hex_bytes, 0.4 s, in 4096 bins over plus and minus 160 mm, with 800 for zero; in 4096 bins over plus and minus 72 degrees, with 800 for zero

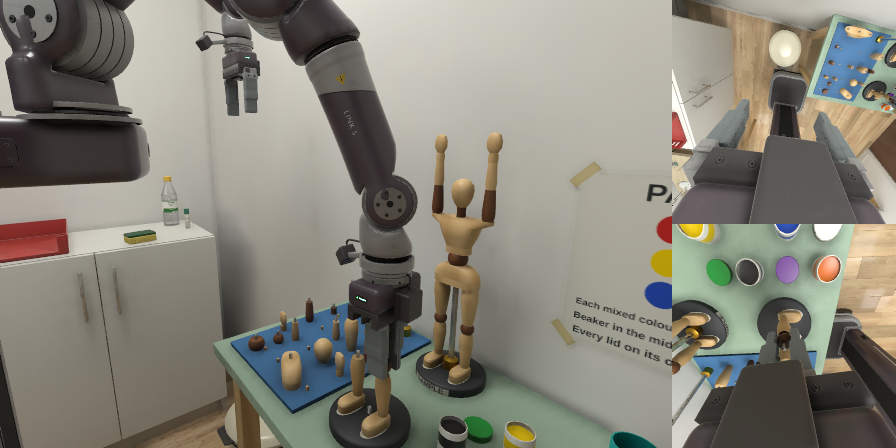R 64 286 440, 0 100 0, -71 0 -71, 19. L -228 -90 910, 0 100 0, 61 0 -79, 94. Base. Camera 400, 0 21 98, 100 0 0

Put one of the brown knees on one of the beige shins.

80580384E800800800B07800800800800800800000800800800
